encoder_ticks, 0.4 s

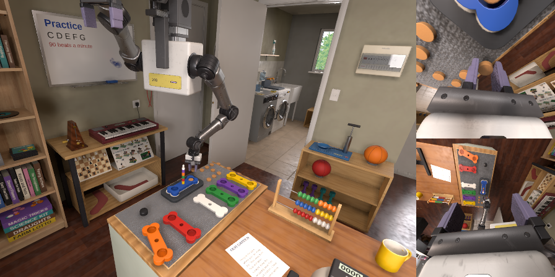R joints 124 -19 -108 21 -50 110 -138, 569 100 817, 0 0 -100, 0 -100 0, 94. L joints -44 13 -20 111 -6 -66 38, 61 179 60, 0 0 -100, 22 -98 0, 28. Torso joints 719. Base. Camera 1116 670 763, -86 -33 -39, -38 92 6
3461,1829,814,2288,1474,3296,478,94,1545,2191,1817,3316,1979,1297,2481,28,719,0,0,2048

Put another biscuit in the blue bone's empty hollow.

3461,1829,814,2288,1474,3296,478,94,1641,2121,1781,3375,1948,1123,2465,28,719,0,0,2048
